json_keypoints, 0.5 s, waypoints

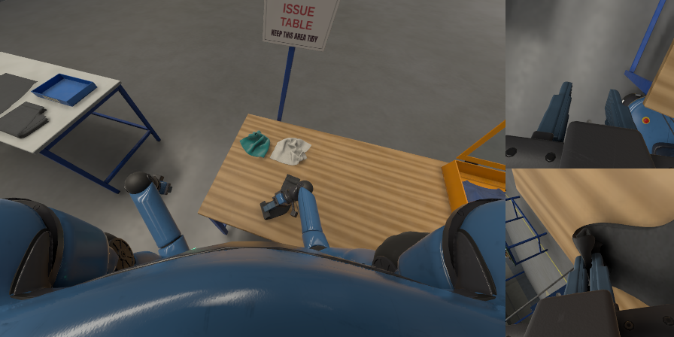R 351 -73 39, -24 74 -62, 19 -59 -78, 7. L 400 403 192, 32 15 -93, -15 -97 -21, 42. Base. Head 0 60. Camera 97 0 898, 50 0 -87, 0 -100 0
{"right": {"points": [380.2, -162.3, 114.4, 348.3, -65.1, 50.1, 353.6, -81.4, 28.7]}, "left": {"points": [361.4, 384.6, 304.0, 395.7, 373.1, 185.4, 405.0, 433.1, 198.6]}, "base": [0.0, 0.0, 0.000], "head": [0.001, 1.048]}

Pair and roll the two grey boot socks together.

{"right": {"points": [382.7, -170.4, 95.3, 348.5, -68.3, 40.6, 353.3, -82.2, 18.2]}, "left": {"points": [361.4, 384.5, 304.5, 395.7, 373.0, 185.9, 405.0, 433.0, 199.0]}, "base": [-0.1, 0.1, 0.000], "head": [0.003, 1.046]}
